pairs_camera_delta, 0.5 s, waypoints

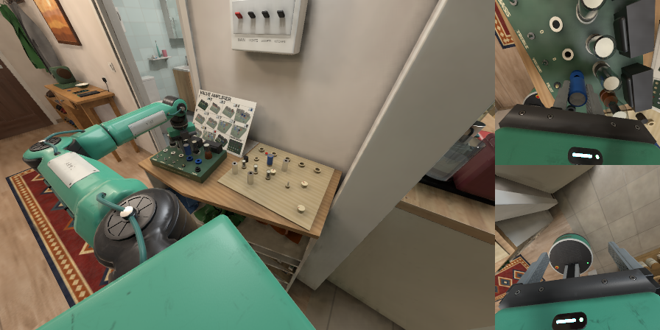R 508 193 259, 0 77 64, 62 51 -60, 110. L -289 -75 791, 0 76 65, 82 -37 44, 28. Base. Head 52 40. Camera 565, 0 -77 -64

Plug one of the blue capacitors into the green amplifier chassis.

L: position x=-1 y=+18 z=+15 rotation rx=+0.0 ry=+0.0 rz=-0.1 grip=-28 | base forward=+0 left=+0 turn_left=+0.0
